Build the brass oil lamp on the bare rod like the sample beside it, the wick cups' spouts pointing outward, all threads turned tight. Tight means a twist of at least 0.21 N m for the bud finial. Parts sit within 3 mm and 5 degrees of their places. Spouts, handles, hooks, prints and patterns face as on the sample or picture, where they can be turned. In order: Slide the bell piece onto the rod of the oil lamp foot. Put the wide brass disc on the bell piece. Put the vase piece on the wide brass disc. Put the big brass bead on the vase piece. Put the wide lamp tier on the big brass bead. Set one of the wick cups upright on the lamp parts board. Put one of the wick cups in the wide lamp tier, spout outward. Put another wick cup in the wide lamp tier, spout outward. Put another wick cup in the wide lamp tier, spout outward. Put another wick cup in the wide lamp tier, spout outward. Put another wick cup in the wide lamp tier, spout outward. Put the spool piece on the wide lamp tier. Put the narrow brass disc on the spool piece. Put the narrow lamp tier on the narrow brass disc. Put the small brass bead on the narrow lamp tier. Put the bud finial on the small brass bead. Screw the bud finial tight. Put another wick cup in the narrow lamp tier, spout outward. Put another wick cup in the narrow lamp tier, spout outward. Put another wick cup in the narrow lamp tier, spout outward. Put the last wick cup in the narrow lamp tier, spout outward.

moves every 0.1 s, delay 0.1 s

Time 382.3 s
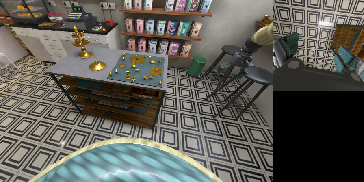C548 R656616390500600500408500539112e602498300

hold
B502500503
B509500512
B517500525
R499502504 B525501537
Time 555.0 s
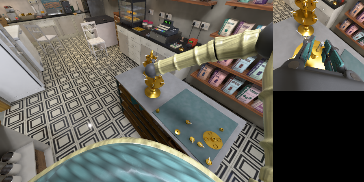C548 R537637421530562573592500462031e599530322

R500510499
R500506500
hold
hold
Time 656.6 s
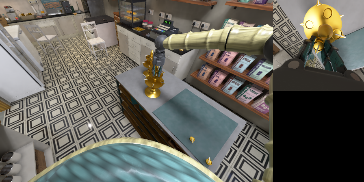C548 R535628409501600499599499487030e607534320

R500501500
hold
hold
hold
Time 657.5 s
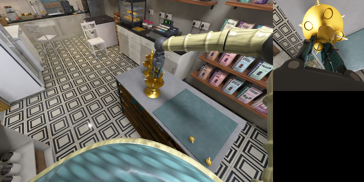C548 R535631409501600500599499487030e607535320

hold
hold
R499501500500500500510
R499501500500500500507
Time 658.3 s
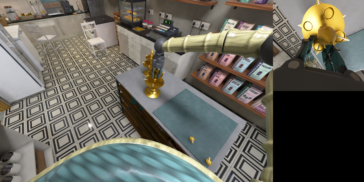C548 R535632409501600500599499487037e607535320

R500482495
R500471491
R501466486
R504474482499501500500
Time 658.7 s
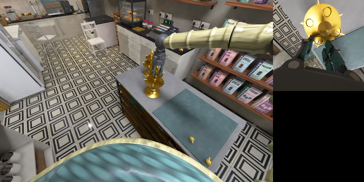C548 R535621405501600500599499487037e609528316

R509487478499502500500
R515503472500503500500
R520513466500503500510
R522519461499503501500
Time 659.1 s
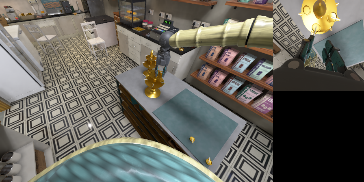C548 R541621393501600500599499483041e618524309

R524519458499504500500
R524520458500504500500
R524520458500504500500
R524520457499504500500
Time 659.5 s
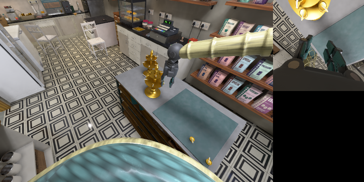C548 R552629375500600500597500478047e631523298

R525520457499504500500
R524520458499504500500
R524520458499504500500e526505473
R524520458499504500500e526508473
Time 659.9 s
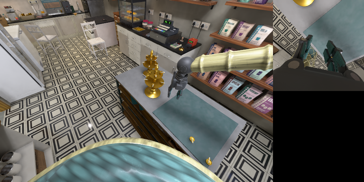C548 R562638357500600500596500472047e642524286

R525520458499504500500
R524520458500504500500
R524520457500504500500
R524519457499504499500
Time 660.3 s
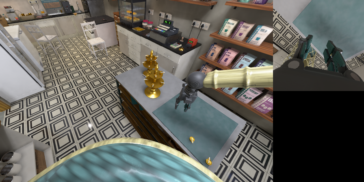C548 R575648336500600500594500465047e653527272

R524519458499505499500
R524520459499504500500
R524520458500504500500e523516462
R524520458500504500500e523517459
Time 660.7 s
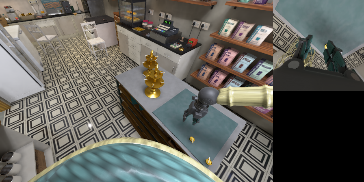C548 R584656320500600500592500460047e663532257

R524520458499504500500e521518458
R524520458499504499500
R524520458500504499500
R524519458500504499500
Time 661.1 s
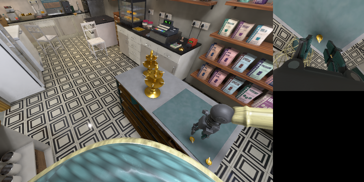C548 R595664302500600500589500454047e672540237

R524520457499504499500
R524521458499504500500
R521521460500504500500
R517522462500504499500
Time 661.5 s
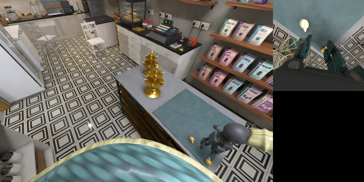C548 R605673283500600500586500449047e677552211

R513522468499503499500e503529456
R505519479e502520476
R499514490e501509497
R498507497e501501504
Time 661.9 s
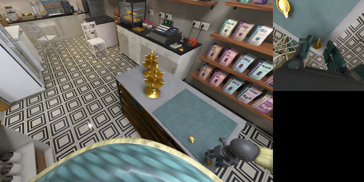C548 R608682274500600499585500447047e678561199

Re500500503
hold
hold
R497503498
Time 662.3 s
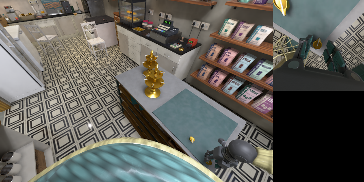C548 R608682273500600499585499447047e678561200

R495507497500499500500
R496509497
R498510498500499500500
R499509499
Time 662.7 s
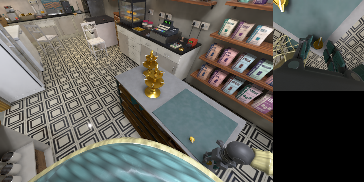C548 R606687272500600499585499448047e678561203

R499508500500499500500
hold
R499501500
hold
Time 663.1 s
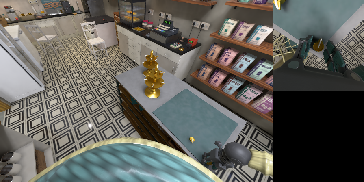C548 R606688272500600499586499449047e678562205

R500500500500500500478
R500500500
hold
hold
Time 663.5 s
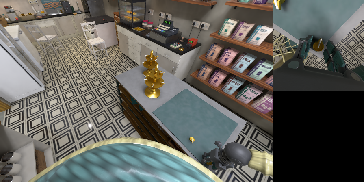C548 R606688272500600499586499449047e678562205

hold
hold
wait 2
R501496502
R503489505
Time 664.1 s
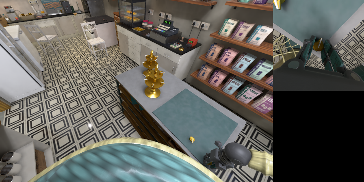C548 R606688272500600499586499449030e678562204

R503481514
R499475527500499500500
R495473538500498500500
R491474545500497500500
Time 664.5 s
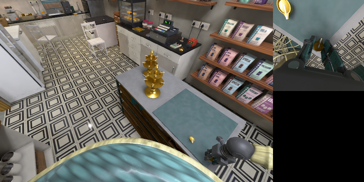C548 R607680281500600499586499449030e677554213

R488476548500497500500
R487477548500497500500
R487478547500497500500
R487478548501496500500e486482542
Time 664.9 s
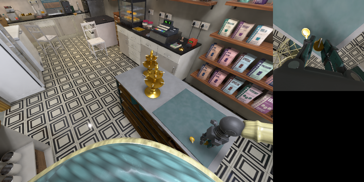C548 R601668303501600499589499454030e672541235

R486478549501496500500
R486479548501497500500
R486478548501497500500
R487478548500497501500
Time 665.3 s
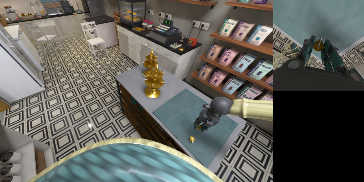C548 R596660322501600499591499458030e665534253

R487478548500497501500
R487479548501497500500
R486479548501497500500
R486479548500497500500e482496531
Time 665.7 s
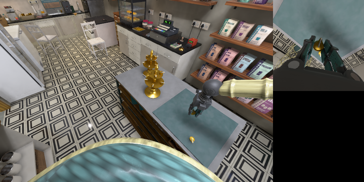C548 R590650345500600499593499463030e657529267

R486479548500497500500e482497530
R487479548501497500500e481496529
R487479548501497500500e480496528
R487479548501497500500e479498528
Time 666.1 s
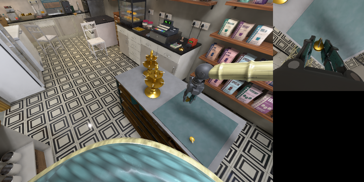C548 R584641366500600499594500467030e648528281

R487478548501497499500e478499528
R487478548501497499500e477500528
R486479548501497500500e476501529
R485479548501497500500
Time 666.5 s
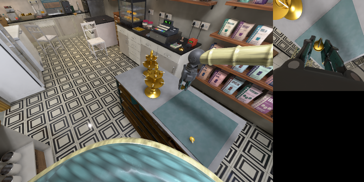C548 R579633384500600499596499471030e638528293

R485479547501497500500
R483481547500497500500
R482481547501496500500
R480482547501496500500
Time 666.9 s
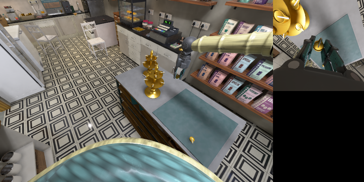C548 R572624405500600498597500476030e625530306

R477484546501497499500
R473487545501497499500
R468491539501496500500
R464499528501496500500
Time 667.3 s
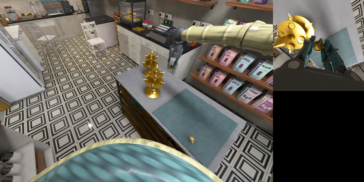C548 R560618426500600498598500482030e609535320

R461507518501497499500
R458514508501497499500
R461519502
R471519500501498500500
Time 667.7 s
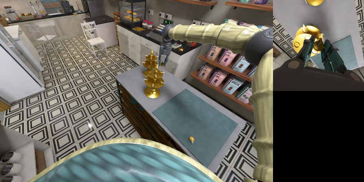C548 R543623432501600499599499486030e596539327

R483517498
R493515496
R498510497
R499504499
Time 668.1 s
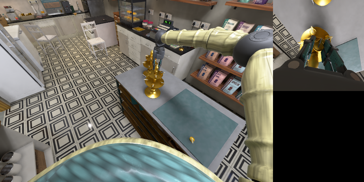C548 R538629431501600500599499487030e594542328

hold
hold
hold
R500500499
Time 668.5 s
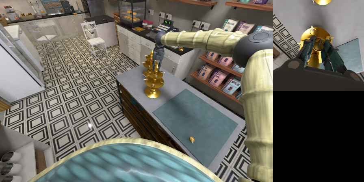C548 R538630431501600500599499487030e594542329

R499502499
R499504499
R499505499
R500505500
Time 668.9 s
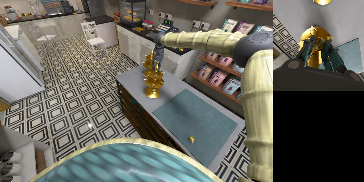C548 R537631430501600500599499487030e595542329

R500505500
hold
hold
R500501500499500500510
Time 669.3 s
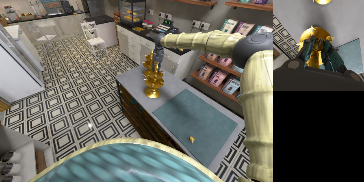C548 R537632430501600500599499487030e595543329

R500501500499500500507
hold
hold
R499499499
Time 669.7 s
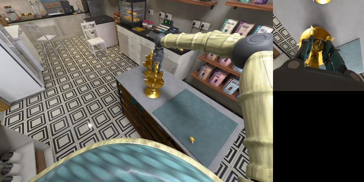C548 R537633430500600499599499487037e594543329

R500493501
R500485504
R504473506
R509465508
